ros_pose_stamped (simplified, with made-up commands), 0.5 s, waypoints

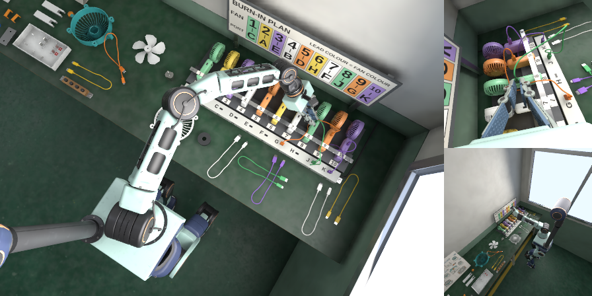R 664 -307 115, 1 -61 -79, -100 0 -1, 11. Base. Camera 201 -207 1232, 16 12 -98, 52 -85 -1
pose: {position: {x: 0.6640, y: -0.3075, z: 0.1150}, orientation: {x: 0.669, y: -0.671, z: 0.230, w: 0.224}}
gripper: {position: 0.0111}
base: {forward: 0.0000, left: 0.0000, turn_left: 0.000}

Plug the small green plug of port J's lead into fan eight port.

pose: {position: {x: 0.6621, y: -0.3121, z: 0.1088}, orientation: {x: 0.665, y: -0.668, z: 0.241, w: 0.231}}
gripper: {position: 0.0000}
base: {forward: 0.0000, left: 0.0002, turn_left: 0.000}
